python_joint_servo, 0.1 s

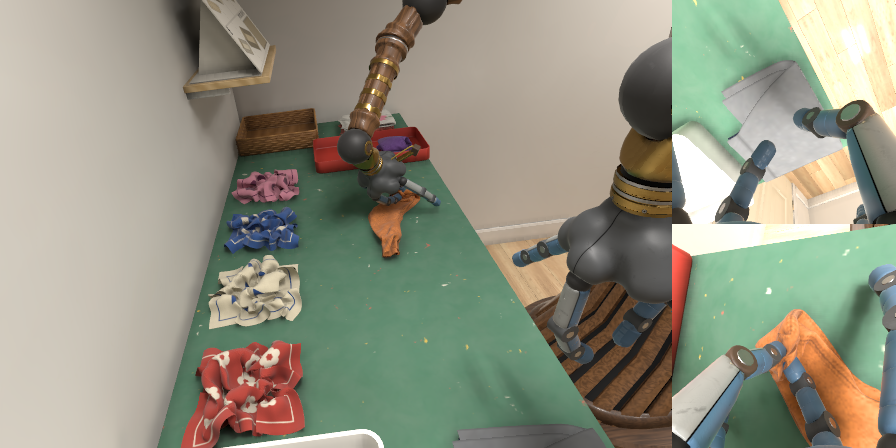R joints 15 71 -125 63 91 -92 4, 592 -220 35, -44 -50 -75, 50 56 -66, 0, tips 0 -11 182, 115 0 177, 0 9 180, -115 0 177. L joints 94 65 -93 113 66 -97 33, 502 555 238, 0 0 -100, -97 -24 0, 35, tips 0 27 179, 146 0 157, 0 -27 179, -146 0 158. Torso joints 478. Base. Camera 788 893 644, -1 -85 -52, -99 7 -10
right.servo_j([0.269, 1.242, -2.174, 1.093, 1.582, -1.610, 0.076])
right.gripper.move(0.000)
right.move_thumb(0.000, -0.011, 0.182)
right.move_index(0.115, 0.000, 0.177)
right.move_middle(0.000, 0.009, 0.180)
right.move_ring(-0.115, 0.000, 0.177)
left.servo_j([1.636, 1.138, -1.615, 1.978, 1.152, -1.697, 0.570])
left.gripper.move(0.035)
left.move_thumb(0.000, 0.027, 0.179)
left.move_index(0.146, 0.000, 0.157)
left.move_middle(0.000, -0.027, 0.179)
left.move_ring(-0.146, 0.000, 0.158)
torso.move(0.478)
base.move(0.000, 0.000, 0.000)

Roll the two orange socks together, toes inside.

right.servo_j([0.355, 1.273, -2.173, 1.227, 1.538, -1.508, 0.126])
right.move_thumb(0.000, -0.009, 0.175)
right.move_index(0.130, 0.000, 0.170)
right.move_middle(0.000, 0.006, 0.171)
right.move_ring(-0.130, 0.000, 0.170)
left.servo_j([1.636, 1.138, -1.615, 1.979, 1.151, -1.697, 0.571])
left.move_index(0.146, 0.000, 0.158)
